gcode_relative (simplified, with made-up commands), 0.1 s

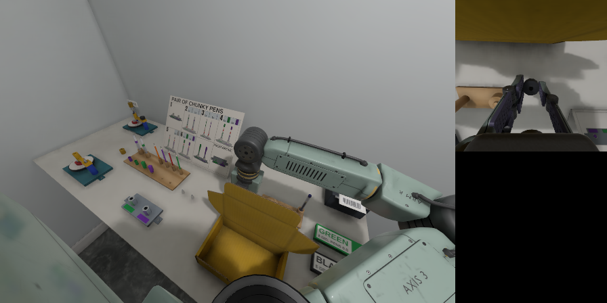R 518 133 875, 0 0 -100, -2 100 0, 28. Base. Camera 231 41 1345, 67 37 -64, 48 -88 0

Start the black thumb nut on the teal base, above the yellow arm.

G91 G1 X3.8 Y-0.2 Z21.8 A0.2 B0.1 C1.9 S18.3
